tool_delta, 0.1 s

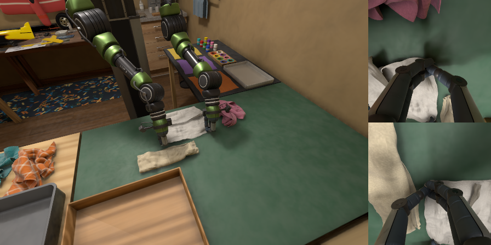R -115 583 477, -2 100 7, -35 -7 93, 0, tips 0 -6 145, 12 1 147, -12 2 147. L 100 583 549, -2 100 6, 18 7 -98, 0, tips 0 2 143, 12 -1 146, -12 1 146. Base. Camera 600, -3 70 72, 100 4 0

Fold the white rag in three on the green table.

R500500497501500500501t500527484i500479488m500478487 L500500496499500500500t500478486i500519489m500519489 B500500500
